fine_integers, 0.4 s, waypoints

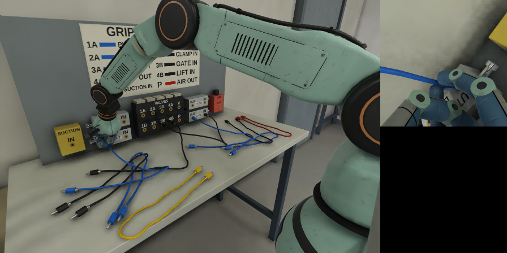R 708 203 56, 44 0 -90, 90 0 44, 17, tips 0 27 98, 10 -6 144, -10 -5 144. Base. Camera -57 398 413, 72 -59 -37, -63 -77 -1
70783,20282,5559,19683,19620,4595,1691,0,2713,9833,973,-550,14390,-982,-509,14372,0,0,0

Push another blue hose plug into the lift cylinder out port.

71587,20569,5825,19614,19568,4719,310,0,2815,10056,585,520,14561,-532,507,14564,19,-1,-3
